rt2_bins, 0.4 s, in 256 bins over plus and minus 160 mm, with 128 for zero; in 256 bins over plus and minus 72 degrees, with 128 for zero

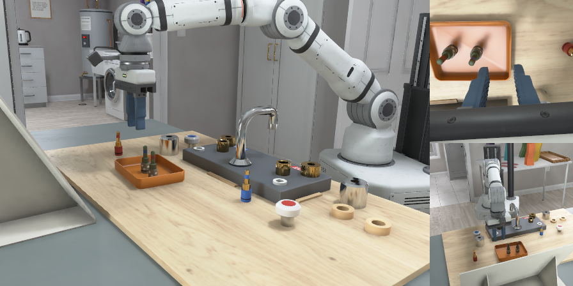R 743 137 921, -1 0 -100, 41 -91 -1, 30. Camera 765 1055 1117, -21 -94 -26, -98 21 3

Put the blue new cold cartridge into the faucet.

0 153 66 128 128 128 128 184
